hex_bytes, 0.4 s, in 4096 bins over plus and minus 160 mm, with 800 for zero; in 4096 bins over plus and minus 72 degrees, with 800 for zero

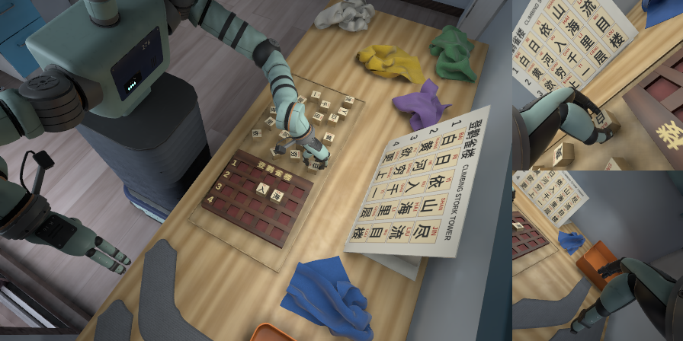R -265 497 124, 0 100 0, 87 0 -48, 81, tips 13 -10 103, 18 89 104, 3 90 105. L 172 783 452, 0 100 0, -93 0 36, 17, tips 13 -19 104, 13 -59 106, 6 -37 62. Base. Camera 1580, -1 87 48, 100 1 0

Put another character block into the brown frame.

80080080080080080000080080080080080080080080080080380A7AE800800800FEC80D7527D18168B57C58008017DE800800800
